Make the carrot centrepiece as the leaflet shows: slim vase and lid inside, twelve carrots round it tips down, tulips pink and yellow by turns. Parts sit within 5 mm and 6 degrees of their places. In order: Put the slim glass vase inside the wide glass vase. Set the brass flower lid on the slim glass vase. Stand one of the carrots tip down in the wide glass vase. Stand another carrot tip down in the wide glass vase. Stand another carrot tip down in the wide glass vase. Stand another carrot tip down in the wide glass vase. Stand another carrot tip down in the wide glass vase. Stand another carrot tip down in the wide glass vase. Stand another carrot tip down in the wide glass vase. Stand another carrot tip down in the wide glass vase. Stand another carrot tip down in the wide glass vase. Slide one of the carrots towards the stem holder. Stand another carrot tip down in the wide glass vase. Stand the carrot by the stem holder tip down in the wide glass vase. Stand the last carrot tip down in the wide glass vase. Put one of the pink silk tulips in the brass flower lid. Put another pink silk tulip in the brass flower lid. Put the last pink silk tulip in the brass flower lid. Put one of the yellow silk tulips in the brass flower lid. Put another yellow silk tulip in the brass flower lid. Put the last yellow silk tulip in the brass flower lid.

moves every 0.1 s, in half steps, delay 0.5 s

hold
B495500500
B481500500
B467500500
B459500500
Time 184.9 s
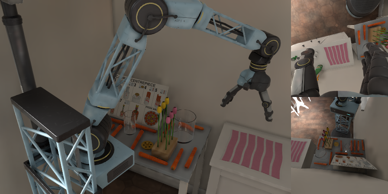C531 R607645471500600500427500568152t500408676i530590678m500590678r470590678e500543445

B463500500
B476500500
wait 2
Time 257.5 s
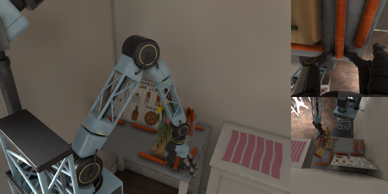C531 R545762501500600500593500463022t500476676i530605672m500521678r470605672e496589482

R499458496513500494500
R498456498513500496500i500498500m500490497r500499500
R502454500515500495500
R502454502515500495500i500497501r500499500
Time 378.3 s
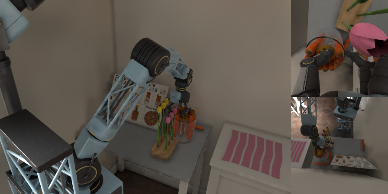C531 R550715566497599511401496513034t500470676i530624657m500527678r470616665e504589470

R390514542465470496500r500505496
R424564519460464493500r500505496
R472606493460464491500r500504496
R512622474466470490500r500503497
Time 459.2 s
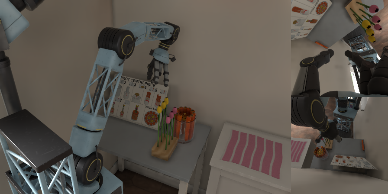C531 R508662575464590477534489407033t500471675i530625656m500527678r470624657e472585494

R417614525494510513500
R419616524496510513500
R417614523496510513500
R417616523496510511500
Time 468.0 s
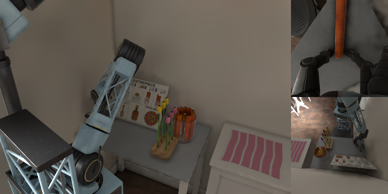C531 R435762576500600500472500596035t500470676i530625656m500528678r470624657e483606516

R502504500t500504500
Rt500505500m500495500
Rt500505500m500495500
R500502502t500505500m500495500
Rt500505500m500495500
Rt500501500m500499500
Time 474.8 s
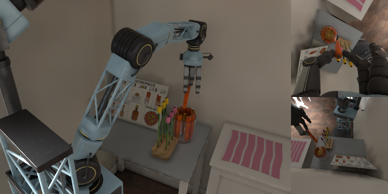C531 R561659550500600500494500400018t500477675i530597676m500518677r470594677e490578460

hold
R500500500t500507498m500489496r500501499
Rt500512496i500500499m500482493r500502499
Rr500501499
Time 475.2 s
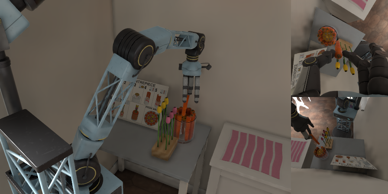C531 R561669550500600500494500400018t500477675i530597676m500518677r470594677e491579461

Rt500512496i500499500m500481493
Ri500498501r500499500
hold
R498500502
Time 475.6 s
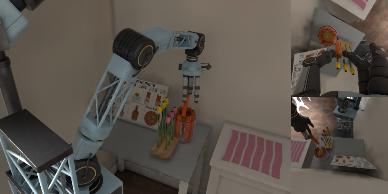C531 R561669550501600500494500400017t500477675i530597676m500518677r470595676e491579461

R499502516497500496500
R502504532493500493500
R501510538492500491500
R502514532495500493500
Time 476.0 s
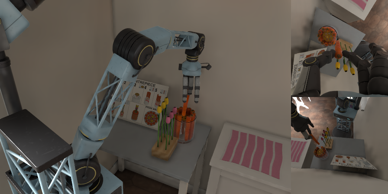C531 R561669550501600500494500400017t500477675i530596676m500517678r470595676e491579461

R501520516
R501530506
R500540500
R498548498
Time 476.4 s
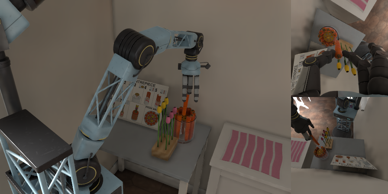C531 R561670555503600497494497400017t500477675i530595676m500517678r470594676e492581465

R500558500e517510503
R500568500e521512504
R502580500e522514510
R500588500e521518515
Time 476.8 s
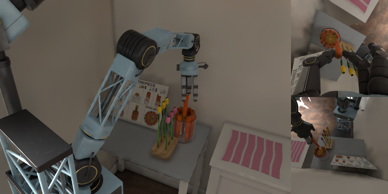C531 R561675558506600495494495400017t500477675i530595676m500517678r470594676e493582468

R500594500e523520516
R500594500e525522518
R500586500e525522518
R500578500500500498500e523522518
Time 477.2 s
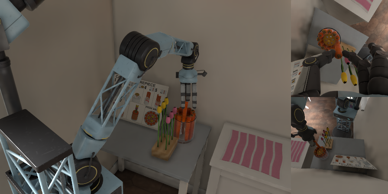C531 R561687558506600495494495400017t500477675i530595676m500517678r470594676e496584469

R500558498
R498538500
R498522500
R498516500
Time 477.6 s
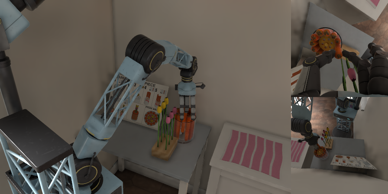C531 R561708558505600495494495400017t500477675i530595676m500517678r470594676e503589474

hold
R500508498
hold
hold
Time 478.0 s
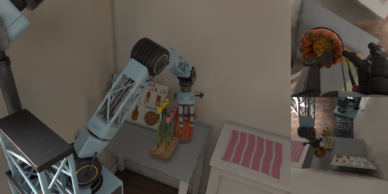C531 R561720558506600495494495400017t500477675i530595676m500517678r470594676e505592476

Rt500509497m500486495
Rt500503499m500495498
Rt500499500m500500501
Rm500501500
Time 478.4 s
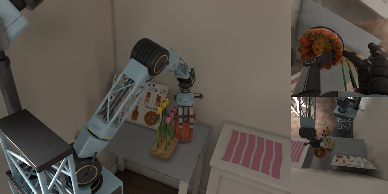C531 R561720558507600495494495400016t500477675i530595676m500517677r470594676e505592476

Rt500499500
Rt500499500m500500499
Rt500497500m500502499
Rt500493500i500510495m500507500r500510495
Rt500492500i500517491m500509500r500517491
Rt500495500i500520488m500506500r500517491
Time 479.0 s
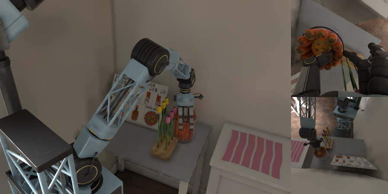C531 R561721558506600495494495400020t500476675i530595676m500519678r470594676e505592476

Ri500516489r500516490
Ri500514490r500514490
R500498500i500510492r500511491
hold
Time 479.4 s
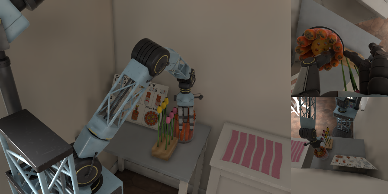C531 R561721558506600495494495400032t500470675i530603672m500525678r470603672e506592476

R500496500t500501500
Rt500502500r500505496
R500496500i500501499r500505496
hold
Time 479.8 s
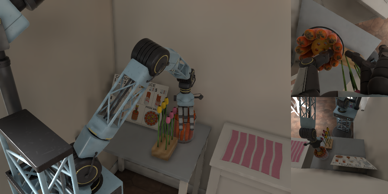C531 R561721558506600495494495400036t500468675i530620661m500528678r470620661e506592476

R500494500
R500476500
R500454500500498502500
R500430498501494504500
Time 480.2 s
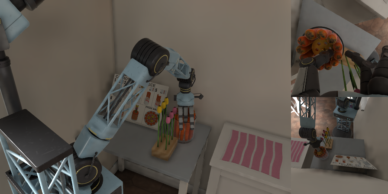C531 R561721558506600495494495400036t500469675i530624657m500528678r470621660e505592476

R497416496502488510500e494484468
R481404485501476520500e500484455
R464404470501466528500e501484449
R449416462501464530500e492482455
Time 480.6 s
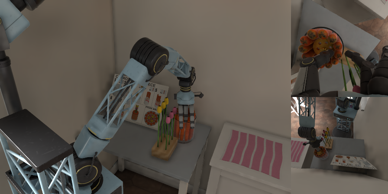C531 R561716558506600495495495400035t500470675i530624657m500528678r470625657e504591475

R445436463501468528500e477478474
R454458471500476520500e478482488
R470474479498486514500
R486490488497494509500
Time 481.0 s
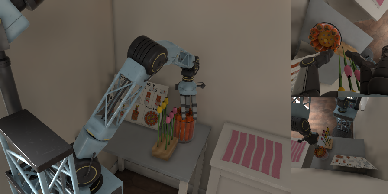C531 R559699556497600496507496400035t500470675i530624657m500528678r470625657e502588469

hold
R498500500
hold
hold
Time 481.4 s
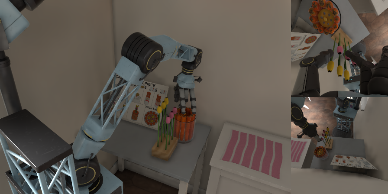C531 R548686549482598495529500404035t500470675i530625657m500528678r470625657e498582462

hold
R498516502
R496534503
R494544501
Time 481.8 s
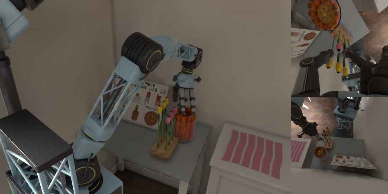C531 R547686548480598494529500404035t500470675i530625657m500528678r470625657e498583462

R492542499
R492536499
R494532499
R498518498
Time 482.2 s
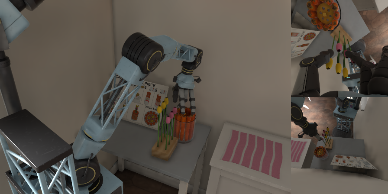C531 R547688548480598494529500404035t500470675i530625657m500528678r470625657e498583462

R498506498
hold
hold
Rt500501500m500499500
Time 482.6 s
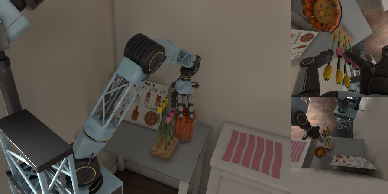C531 R545697548480598494529500404035t500470675i530625657m500528678r470625657e500584464

Rt500504500m500496500
hold
Rt500504500m500496500
Rt500504500m500496500
Rt500504501m500496501
Rt500504501m500496501
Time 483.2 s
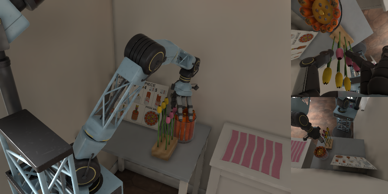C531 R545698548480598494529500404034t500470675i530625657m500527678r470625657e500584464

Rt500504500m500496500
Rt500501500m500499500
Rt500503499i500499501m500494498r500499501
Rt500506498i500494505m500490496r500495504
Rt500508497i500493506m500487495r500493506
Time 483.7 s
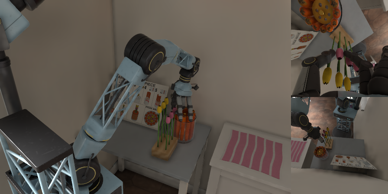C531 R545698548480598494529500404023t500476676i530625657m500522678r470625657e500584464

Ri500492506r500493506
Rt500508497i500492506r500492506
Ri500492506r500492506
Ri500492505r500492506
Ri500492505r500492505
R500496500i500492505r500492505
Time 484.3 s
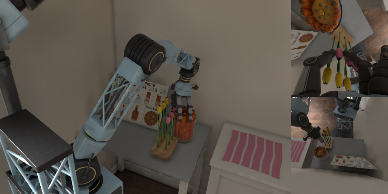C531 R545698548480598494529500404018t500478676i530620660m500519678r470621660e500584464

R500478500i500492505r500495503
R500456500i500492505r500494503
R500440498i500492504
R500432500e485488486
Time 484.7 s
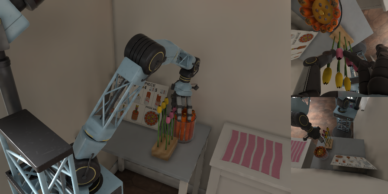C531 R545698548480598494529500404018t500478676i530611667m500519678r470612667e500584464

R500428500r500495502
R502422500i500497501
R500404498500506500500r500495502
R500384500500514500500
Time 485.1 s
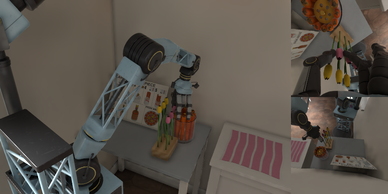C531 R545694548480598494529500404018t500478676i530601673m500519678r470604672e499583463

R502370502500518502500e478488492
R508370511500520502500e494498501
R529388536498524502500e523518526
R548412563498526502500e550540556
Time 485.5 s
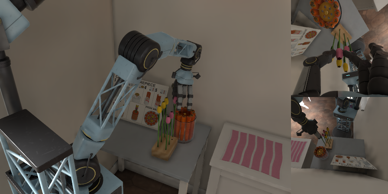C531 R545679548480598494529500404018t500478676i530596676m500519678r470598675e495580461

R563456582498522502500e568560575
R566490586500518500500e571572583
R546516565500512500500
R525534536500506500500
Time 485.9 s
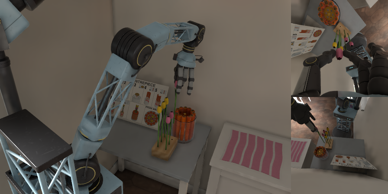C531 R546650550480598498515501401018t500478676i530594676m500519678r470595676e491579461

R508528511
hold
hold
R500500500
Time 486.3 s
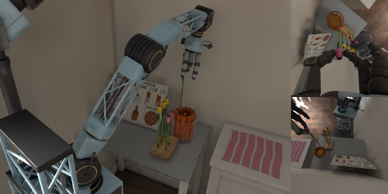C531 R557641564479598500501500400018t500478676i530594676m500519678r470595676e501588473

R500502500
R502512498
R504524497
R502534498
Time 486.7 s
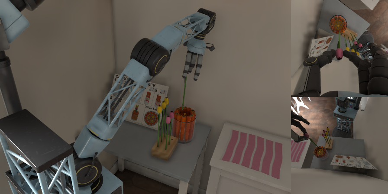C531 R560645568479598500499500400018t500478676i530594676m500519678r470595676e505593477

R502540500
R500538500
R500534500
R498526500
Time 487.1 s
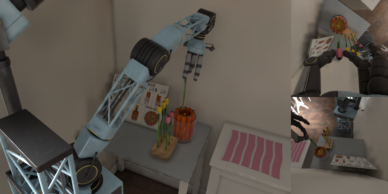C531 R560646568479598500499500400018t500478676i530594676m500519678r470595676e505592477

R500518500
R500514500
R500512500
R500508500
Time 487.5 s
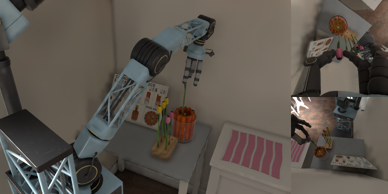C531 R561655568479598500499500400018t500478676i530594676m500519678r470595676e505592476

R500506500
hold
R500502498
hold
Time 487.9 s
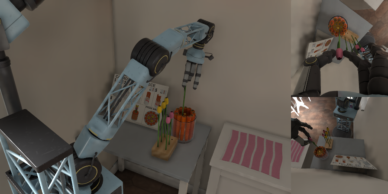C531 R561659568479598500499500400018t500478676i530594676m500519678r470595676e505592476

hold
R500524500
R500548500
R500572502e513506494
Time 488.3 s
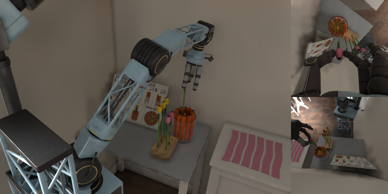C531 R561660568479598500499500400018t500478676i530594676m500519678r470595676e505592476

R500580500e515510495
R500586500e516510497
R500586500
R500580500
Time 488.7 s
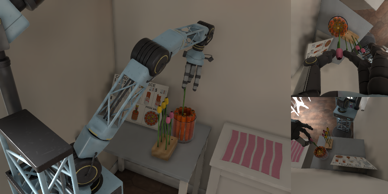C531 R560662568479598500499500400018t500478676i530594676m500519678r470595676e505592476

R500572500
R500548500
R500528500
R500512500
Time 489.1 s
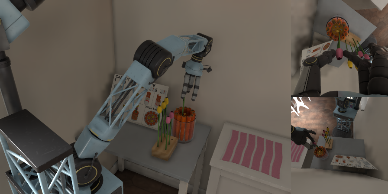C531 R560680568479598500499500400018t500478676i530594676m500519678r470595676e509595475

hold
hold
hold
Rt500506498m500491497
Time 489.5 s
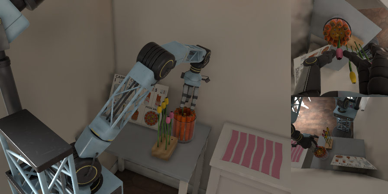C531 R560693568479598500499500400018t500478676i530594676m500519678r470595676e511596476

Rt500502499m500497499
Rt500499500m500501500
hold
Rt500499500m500501500
Rt500499500
Rt500497500m500503500
Rt500493500i500510495m500506500r500510495
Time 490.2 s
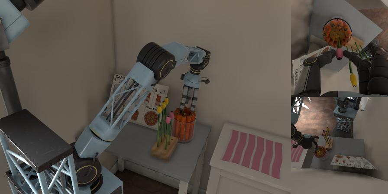C531 R561694568479598500499500400020t500477676i530594676m500521678r470595676e511597477

Rt500493500i500517491m500506500r500519489
Rt500496500i500517491m500504500r500520488
Ri500516490r500519487
Ri500514490
Ri500511491r500508494
Ri500507494r500504496
hold
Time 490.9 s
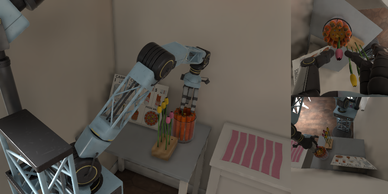C531 R561695568479598500499500400033t500471676i530606671m500527678r470607670e511597477

Ri500502498r500501499
hold
hold
hold
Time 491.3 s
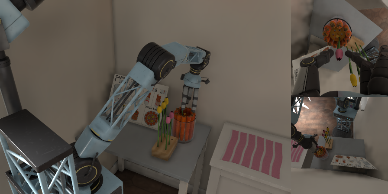C531 R561695568479598500499500400034t500470676i530622659m500528678r470623658e511597477

R500498500
R500492500
R500472500
R497452494
R487434474500498502500e481476471
R473430448501496506500e473462452
